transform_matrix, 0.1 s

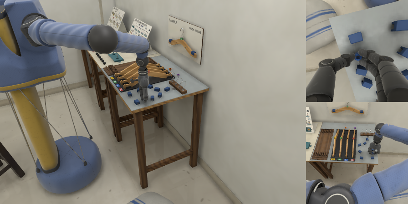R 597 -449 849, 0 0 -100, 23 97 0, 8, tips 0 -16 176, 15 13 177, -15 16 178. Base. Camera 152 -1672 1651, 32 78 -54, 91 -40 -4
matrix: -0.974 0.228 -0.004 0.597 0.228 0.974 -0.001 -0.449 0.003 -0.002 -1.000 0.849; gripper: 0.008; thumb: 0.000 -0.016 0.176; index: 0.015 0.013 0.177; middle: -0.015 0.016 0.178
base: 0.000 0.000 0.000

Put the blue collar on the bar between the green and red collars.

matrix: -0.974 0.228 -0.004 0.602 0.228 0.974 -0.001 -0.436 0.004 -0.002 -1.000 0.865; gripper: 0.000; thumb: 0.000 -0.002 0.170; index: 0.015 0.003 0.173; middle: -0.015 0.004 0.173
